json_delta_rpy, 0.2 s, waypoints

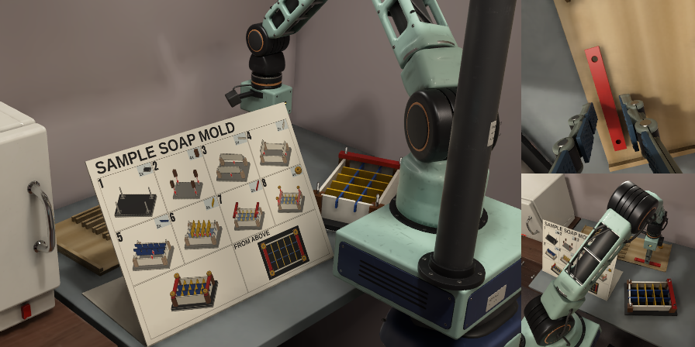R 555 -158 53, 0 0 -100, 100 5 0, 32. Base. Camera -543 996 796, 62 -65 -43, -71 -70 3

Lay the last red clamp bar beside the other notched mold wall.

{"arm": {"position": {"x": 0.0, "y": 0.0, "z": -8.0}, "rotation": {"roll": -0.3, "pitch": -0.3, "yaw": -0.1}}, "base": {"forward": -0.8, "left": 0.8, "turn_left": 0.0}}
